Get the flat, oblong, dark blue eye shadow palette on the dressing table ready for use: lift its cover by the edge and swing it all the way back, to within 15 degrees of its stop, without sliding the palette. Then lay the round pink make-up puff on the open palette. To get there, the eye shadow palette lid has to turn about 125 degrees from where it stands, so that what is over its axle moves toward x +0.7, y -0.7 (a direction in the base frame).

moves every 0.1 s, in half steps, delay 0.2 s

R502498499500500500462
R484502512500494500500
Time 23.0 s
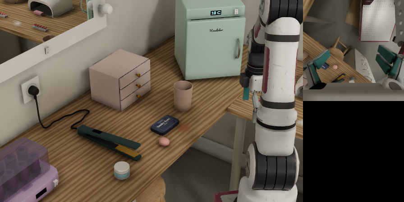C534 R577733582500600501515501401120e573615515

R458510532503486501500
R436516550503482501500
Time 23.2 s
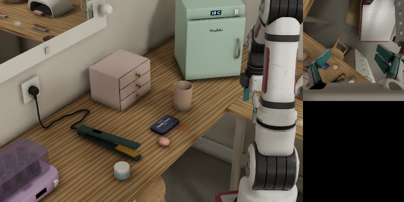C534 R576733583500600501517501401095e573615516

R423520561503482501500
R417522566504480503500
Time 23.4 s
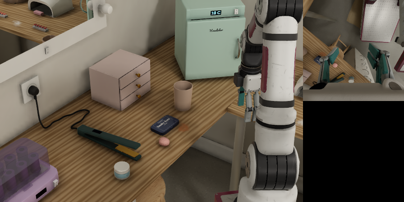C534 R571735586500600502522502402082e572616518

R417522566504480503500
R417522566504480503500
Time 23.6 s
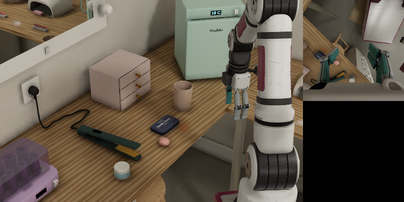C534 R560738595499600502531502405082e568620527

R416522564504480503500
R418522563504480503500
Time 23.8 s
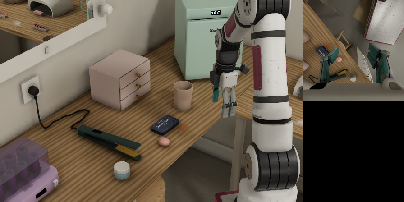C534 R553740600498600503536503407082e567621531

R416522564504480503500
R418528565505480502500
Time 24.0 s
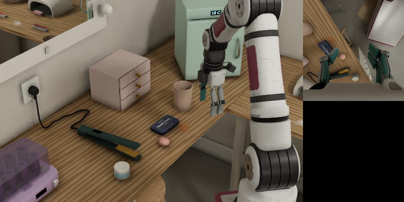C534 R543743607497600503543504410082e564625537

R419534562505480502500
R424546558504480503500
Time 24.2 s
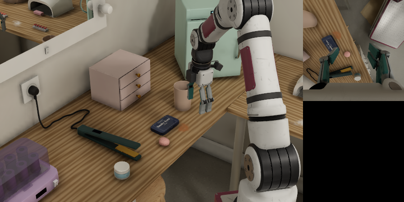C534 R534745614496600504549505413082e560630544

R431556554504480503500
R439570548505480502500
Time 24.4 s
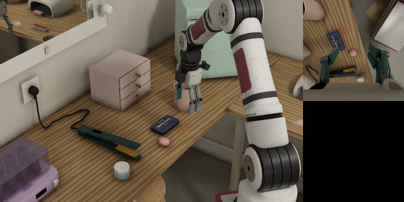C534 R525750621496600505556506417082e556636550

R445580543505480502500
R459578534504482503500
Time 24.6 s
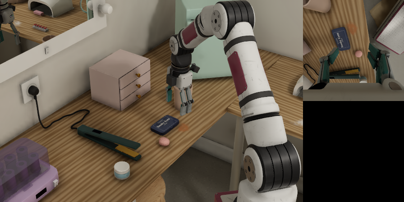C534 R518757627495600505562507422082e552643557

R471566523504482503500
R482548513504486503500
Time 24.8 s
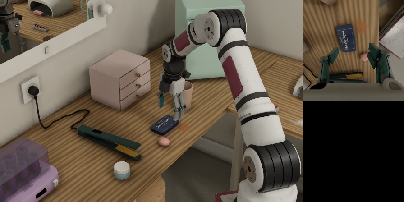C534 R512766631494600506567508427082e548652562

R490530507
R497514504503498501500
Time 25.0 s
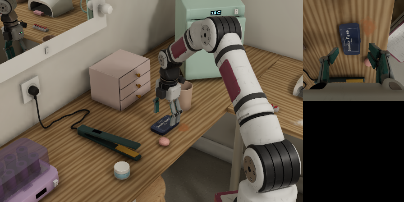C534 R509773633493600506572509431082e546659567

hold
hold
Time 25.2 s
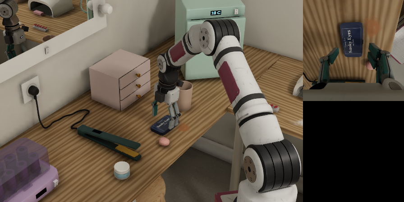C534 R508776634492600506573510432082e546662568

R502496499
hold
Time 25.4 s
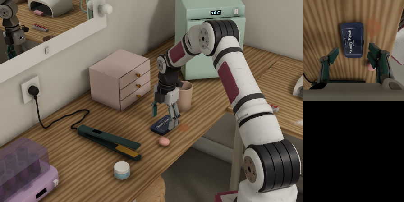C534 R508777634492599507573510433082e545662568

R497502499
R493510499500498500500
R493520499
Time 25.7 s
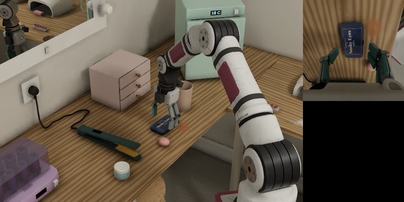C534 R508777634492599507573510432082e545662568

R497526499
R501522497
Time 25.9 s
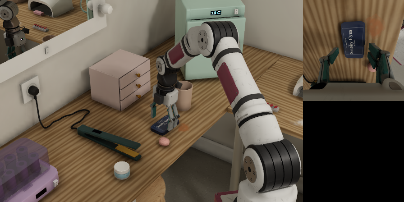C534 R507779634492599507574510433082e545663569

R502514499
R502504499
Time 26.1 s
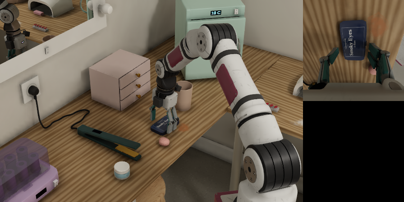C534 R506782634492599507574510433082e544666570

R502498499
hold
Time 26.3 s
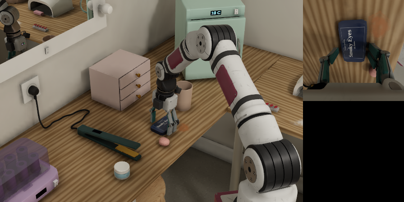C534 R506784634492599507574510433082e544667570

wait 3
R501494497
R503492496
hold
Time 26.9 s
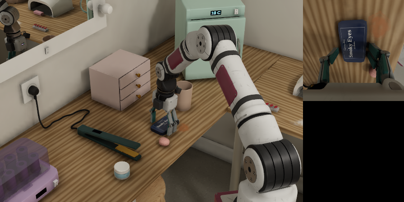C534 R506784634492599507574510433082e544667570

hold
hold
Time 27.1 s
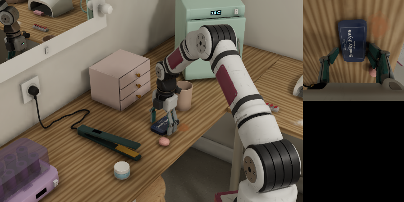C534 R506783634492599507574510433082e544667570

R502496499500500500480
hold
hold
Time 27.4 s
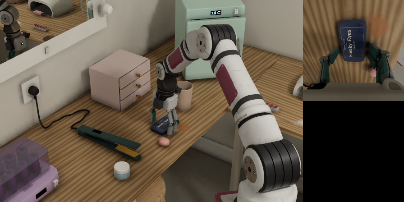C534 R506783634492599507574510433082e544666570

hold
hold
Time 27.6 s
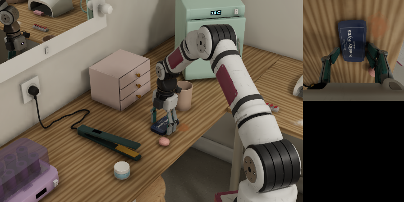C534 R507783634492599507574510433067e544666570

hold
R501498497504500496494
R499498498510500484500
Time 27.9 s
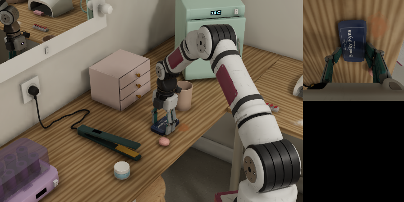C534 R507783634492599507574510433066e544666570

R498498496514500475500
R498498496517500471500
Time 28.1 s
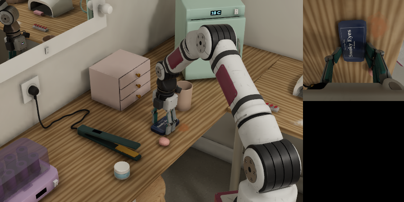C534 R507783634494599508574510433066e543666570

R498498496519500471500
R498498496519500471500
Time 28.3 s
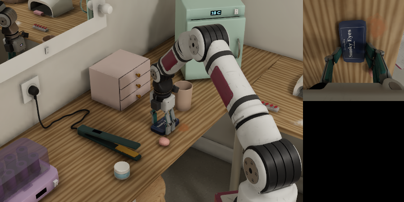C534 R506783634505599514575506434066e532665565

R497496499514500475500
hold
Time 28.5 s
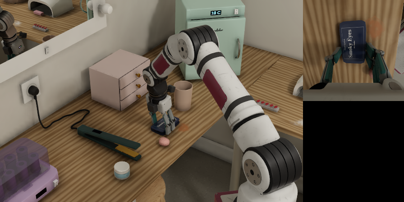C534 R506783634512597519575503434066e528666563

hold
R502494499502500499500
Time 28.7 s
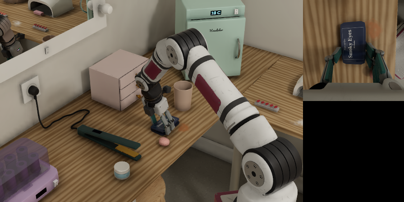C534 R506783634521595524575500434066e521667559

hold
R501496497
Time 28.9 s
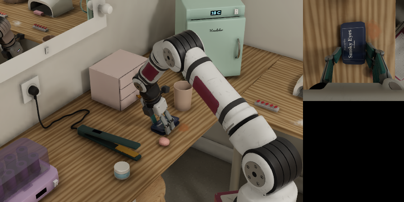C534 R506783634523594525575499434066e520668559

R502496499500500500515
R502492499503498505500
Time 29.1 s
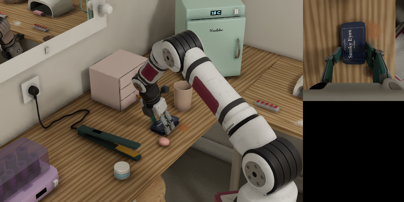C534 R505783634523594525575499434066e519667558

R504484498505498511500
R507474496507496519500
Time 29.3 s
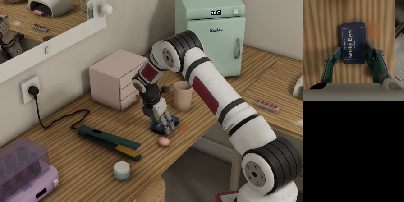C534 R505783634523594525575499434066e519667558

R510470497510494529500
R515466499512492534500
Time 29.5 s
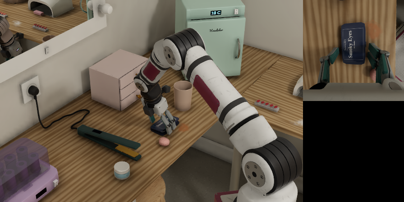C534 R506782634520594527575503434081e521665558

R515468499515492535500
R511476499510496524500
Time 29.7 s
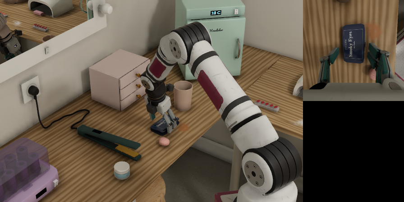C534 R506779634510595531576513436081e526659558

hold
R501496497
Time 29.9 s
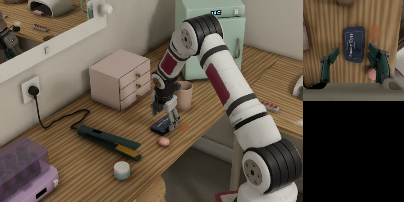C534 R508776634496593536575526440081e534653558

hold
R504496498501500502460
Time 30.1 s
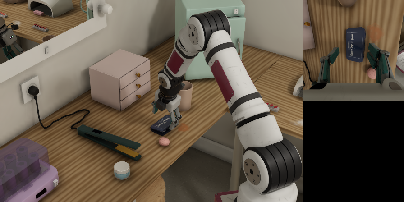C534 R508775634492592537575530441081e537652558

R513498494504498512460
R522500487510494524460
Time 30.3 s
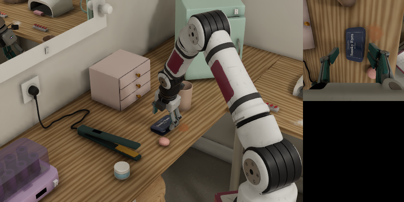C534 R508775634492592537575530440081e537652558

R532500484514492533464
R530500483515492535500
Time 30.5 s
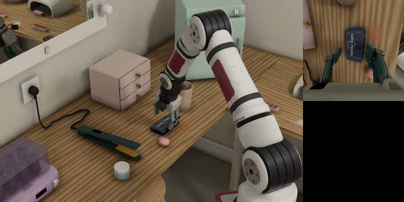C534 R509775633489592538574533441057e539651559

R527502487512492534500
R521506489512492534500
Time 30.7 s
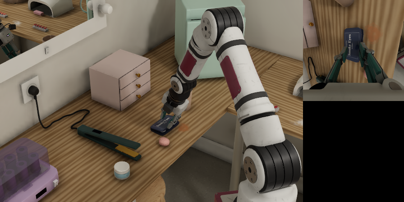C534 R512775632478588542571545445025e549649561

R519508493513492536500
R514510493513492536500
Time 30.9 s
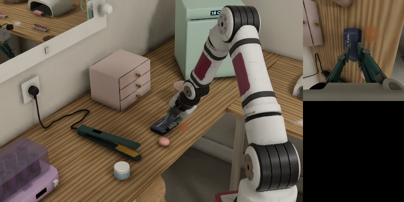C534 R515776630466582546566556449021e561650564

R511514495513492536500
R505516497515492535500
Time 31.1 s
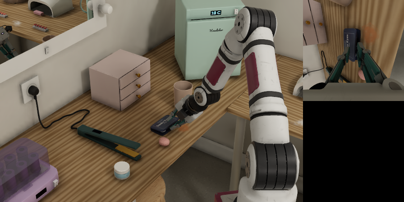C534 R518777630452573549558568455021e579657569

R498510501510496524500
R490502507
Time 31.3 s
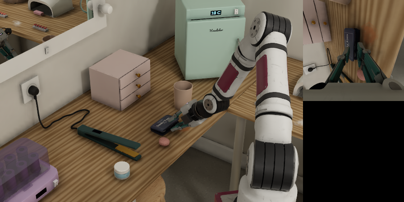C534 R518779630444566551552575459021e584661571

R487498511
R491496509
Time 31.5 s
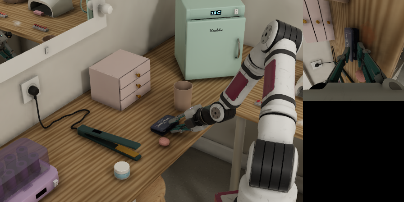C534 R518780630438558552545581463021e591668573

R494488505
R495478503e506492495
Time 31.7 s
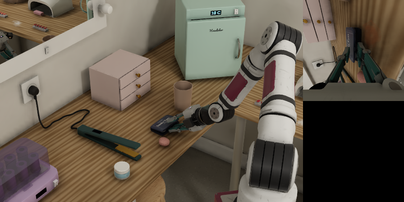C534 R517780631437557552544582463021e591669573

R495472503e507488492
R496472504e501486493
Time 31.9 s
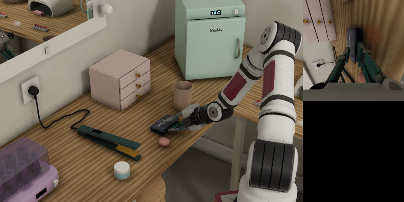C534 R516779632437557552544582463021e590668573

R494476505e497486495
R492478506e496490496
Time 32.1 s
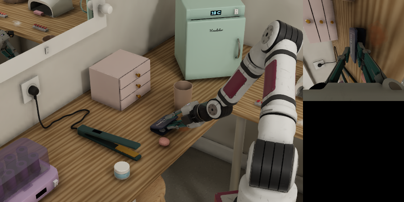C534 R515777632437557552544582463021e591667572

R495488503e497498499
R498502501e497506504
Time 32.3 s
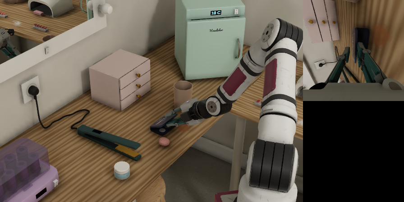C534 R514774633437558552544582463021e591665571

R499510503e495512507
R493514504
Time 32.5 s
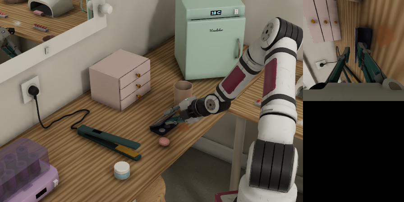C534 R514773634437558552544582463021e591665571

R495508503
hold
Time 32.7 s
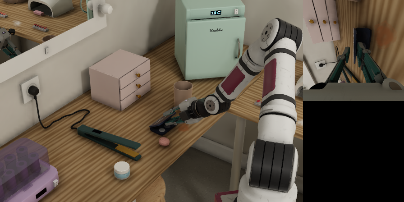C534 R514775634437558552544582463021e590666572

R502496499
hold
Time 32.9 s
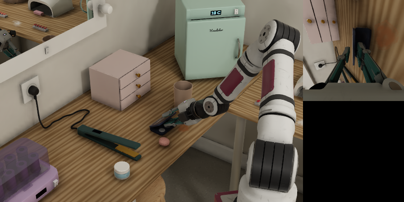C534 R513776634437558552544582463021e589667573

R502496499500500500486
hold
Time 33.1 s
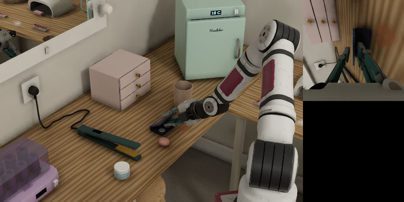C534 R513776634437558552544582463021e589667573

hold
R501496497500500500497
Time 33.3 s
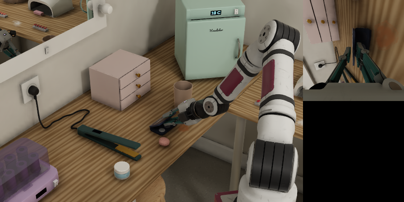C534 R513776635437558552544582463006e589667573

hold
hold
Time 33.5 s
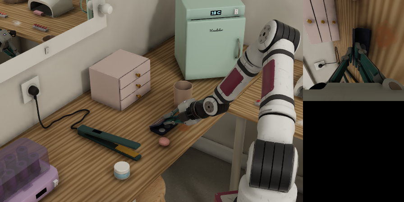C534 R513776635437558552544582463005e589667573

R500496500
R497492504494498492500
R494486505484498481500
